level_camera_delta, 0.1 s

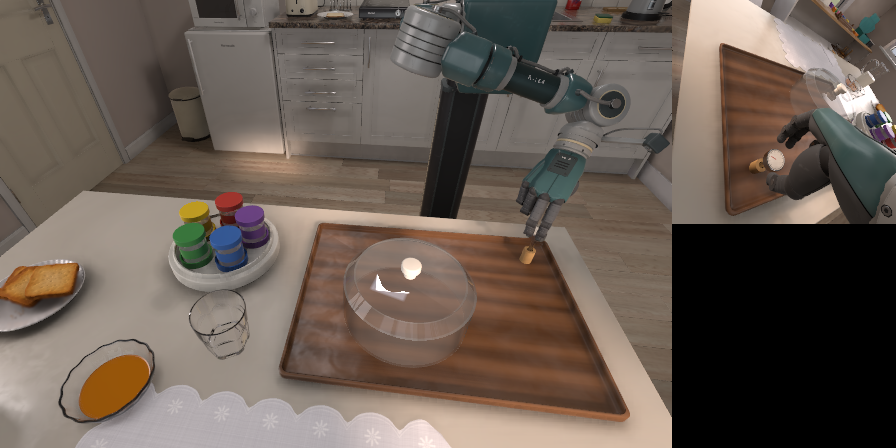R 385 428 512, -1 100 0, -70 -1 -72, 43, tips 15 18 125, 24 76 125, 6 76 125, -10 41 66, -21 39 60. Base. Camera 529, -1 63 77, 100 2 0

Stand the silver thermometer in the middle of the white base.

R500513500500500500488t500509500i500492500m500492500r500500500l500500500 B500500500
